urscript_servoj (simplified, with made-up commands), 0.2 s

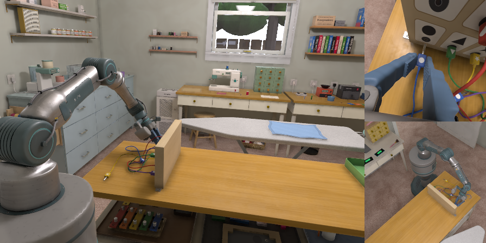R joints 29 63 68 -44 55 -65, 572 -469 835, -24 -52 -82, -90 44 -1, 19. Torso joints 184. Base. Camera -684 -257 1382, 92 -24 -30, -24 -97 4
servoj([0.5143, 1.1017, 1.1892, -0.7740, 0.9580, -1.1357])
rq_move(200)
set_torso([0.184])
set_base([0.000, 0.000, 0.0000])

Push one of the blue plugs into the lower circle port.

servoj([0.5250, 1.1033, 1.1859, -0.7765, 0.9530, -1.1435])
rq_move(255)
set_base([0.000, 0.000, -0.0003])
